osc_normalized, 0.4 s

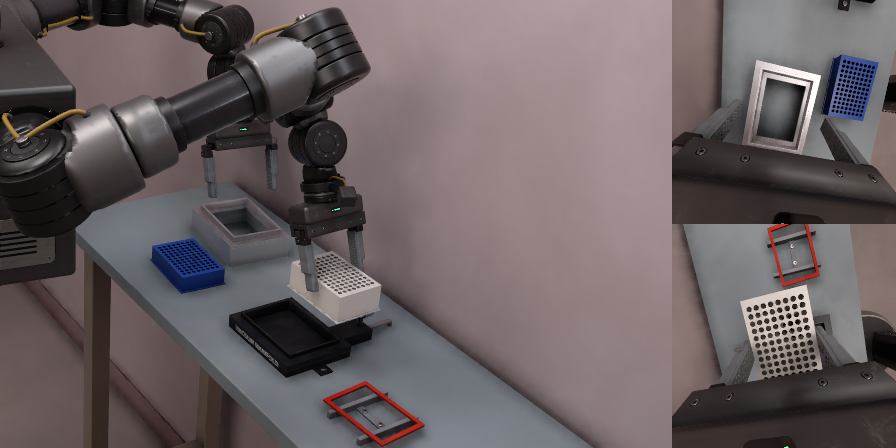R 536 -174 990, 7 -36 -93, -99 -17 -1, 79. L 552 210 964, 1 -33 -94, -100 -4 0, 110. Camera -226 -1411 1806, 46 76 -45, 88 -47 11

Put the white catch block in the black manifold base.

[-0.200, 0.236, -0.287, 0.002, 0.004, -0.018, -0.27, 0.000, 0.000, 0.000, 0.000, 0.000, 0.000, -1.00]
